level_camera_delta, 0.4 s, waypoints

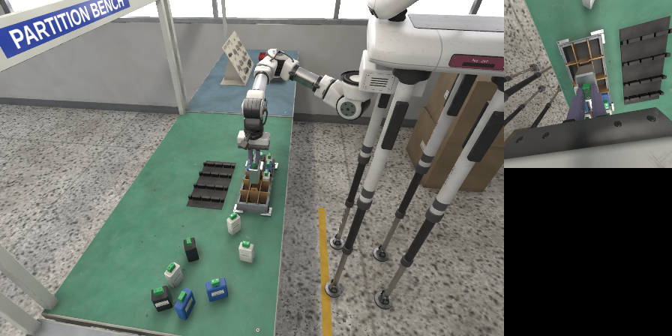R -7 663 825, 0 100 0, -99 0 15, 12. Base. Camera 852, -2 64 76, 100 2 0

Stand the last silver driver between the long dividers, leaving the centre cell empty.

R502543498500500500488 B500500500
